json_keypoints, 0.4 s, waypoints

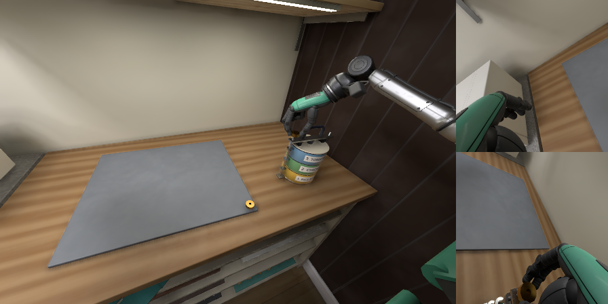R 500 -427 211, 0 0 -100, 69 72 0, 20, tips 14 27 124, 24 62 126, 7 61 125, -10 43 56, -22 42 51. L 418 331 313, 0 0 -100, -98 -17 0, 96, tips 15 12 123, 21 -106 124, 4 -106 125, -13 -107 122, -28 -104 102. Base. Camera 150 -34 460, 74 -32 -59, -36 -93 5
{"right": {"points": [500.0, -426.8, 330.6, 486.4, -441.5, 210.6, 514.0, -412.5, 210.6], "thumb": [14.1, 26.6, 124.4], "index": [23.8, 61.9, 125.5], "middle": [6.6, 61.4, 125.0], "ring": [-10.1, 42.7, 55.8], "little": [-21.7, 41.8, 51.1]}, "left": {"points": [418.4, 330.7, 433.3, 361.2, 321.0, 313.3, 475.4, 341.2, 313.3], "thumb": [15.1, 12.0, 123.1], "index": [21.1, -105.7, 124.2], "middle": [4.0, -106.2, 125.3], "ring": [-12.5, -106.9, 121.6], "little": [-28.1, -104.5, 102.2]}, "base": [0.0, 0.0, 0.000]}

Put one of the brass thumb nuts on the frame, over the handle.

{"right": {"points": [500.0, -427.4, 321.6, 491.6, -436.6, 201.7, 508.7, -418.6, 201.6], "thumb": [16.0, 37.1, 122.2], "index": [22.6, 55.0, 123.5], "middle": [6.4, 58.3, 123.8], "ring": [-10.3, 42.9, 55.5], "little": [-21.3, 41.5, 51.6]}, "left": {"points": [418.2, 331.0, 433.3, 361.1, 321.2, 313.3, 475.3, 341.2, 313.3]}, "base": [0.0, -0.1, 0.000]}
